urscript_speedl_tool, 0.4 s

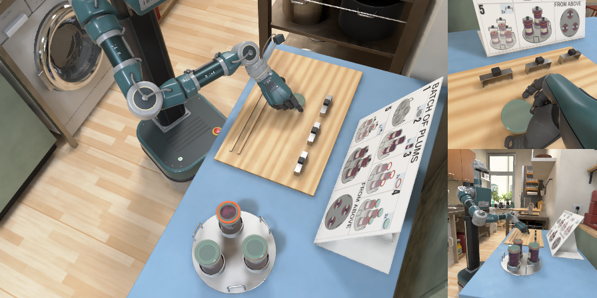R 117 1026 790, 48 85 19, 37 0 -93, 48, tips 15 4 124, 15 90 125, 7 43 74, -10 40 66, -22 39 59. Camera 1052, -9 85 52, 99 10 0

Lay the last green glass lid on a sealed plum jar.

speedl(in_tool([0.000, 0.000, 0.000, 0.00, 0.00, 0.00]), a=5)
rq_move(166)
set_thumb([0.000, 0.018, 0.001])
set_index([0.000, -0.017, 0.000])
set_middle([0.000, 0.000, 0.000])
set_ring([0.000, 0.000, 0.000])
set_little([0.000, 0.000, 0.000])
